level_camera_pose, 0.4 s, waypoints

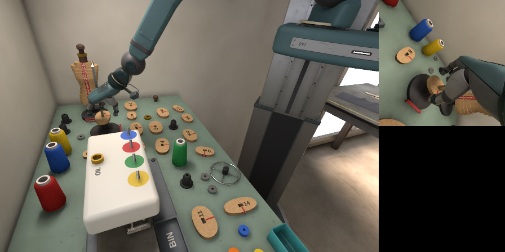R -295 376 625, -13 96 26, -94 -3 -35, 45, tips 15 6 125, 15 88 126, 6 43 74. Base. Camera 478, 4 54 84, 100 -7 0
R426594406487596526406497465045t500500500i500500500m500500500 B500500500

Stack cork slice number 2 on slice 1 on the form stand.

R440588414496597524404503472047t500499500i500501500
